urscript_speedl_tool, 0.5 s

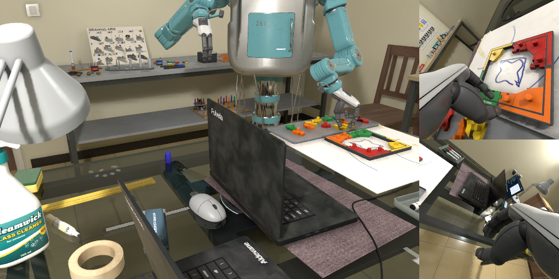R -14 179 1293, 0 100 0, 9 0 -100, 31, tips 15 24 124, 24 70 125, 6 70 125. L 502 420 1197, 0 100 1, -96 -1 28, 9, tips 15 -29 124, 15 -62 125, 6 -43 72. Base. Camera 469, 0 37 93, 100 1 0

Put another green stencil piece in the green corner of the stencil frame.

speedl(in_tool([0.000, 0.000, 0.000, 0.00, 0.00, 0.00]), a=5) # right
rq_move(170) # right
set_thumb([0.000, 0.000, 0.000]) # right
set_index([0.000, 0.000, 0.000]) # right
set_middle([0.000, 0.000, 0.000]) # right
speedl(in_tool([-0.241, 0.018, -0.001, 0.01, 0.02, -0.57]), a=5) # left
rq_move(225) # left
set_thumb([0.000, 0.000, 0.000]) # left
set_index([0.000, 0.000, 0.000]) # left
set_middle([0.000, 0.000, 0.002]) # left
set_base([0.000, 0.000, 0.000])
